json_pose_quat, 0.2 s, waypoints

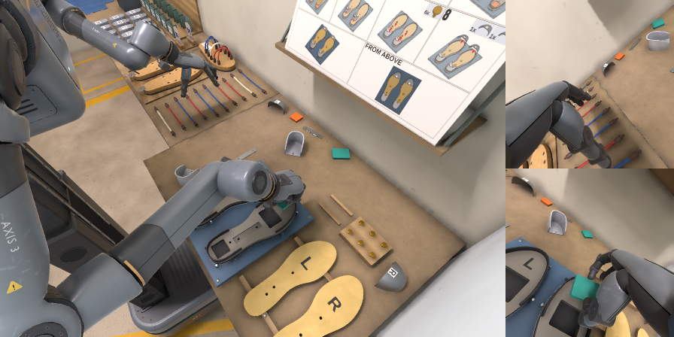R 414 -295 930, 1 0 -100, 100 3 1, 20, tips 16 21 108, 26 70 110, 6 45 64, -13 42 57. L 408 191 984, -1 0 -100, -100 0 1, 96, tips 17 13 122, 29 -106 123, 6 -107 125, -18 -107 121. Base. Camera 199 -577 1529, 27 54 -79, 86 -51 -6
{"right": {"position": [0.414, -0.295, 0.930], "rotation": [0.002, 0.697, 0.717, 0.002], "gripper": 0.020, "thumb": [0.016, 0.021, 0.108], "index": [0.026, 0.070, 0.110], "middle": [0.006, 0.045, 0.064], "ring": [-0.013, 0.042, 0.057]}, "left": {"position": [0.408, 0.191, 0.984], "rotation": [0.003, 0.707, -0.707, -0.002], "gripper": 0.096, "thumb": [0.017, 0.013, 0.122], "index": [0.029, -0.106, 0.123], "middle": [0.006, -0.107, 0.125], "ring": [-0.018, -0.107, 0.121]}, "base": [0.000, 0.000, 0.000]}

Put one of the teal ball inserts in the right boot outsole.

{"right": {"position": [0.380, -0.301, 0.917], "rotation": [-0.002, 0.742, 0.670, 0.001], "gripper": 0.005, "thumb": [0.018, 0.028, 0.106], "index": [0.025, 0.063, 0.107]}}
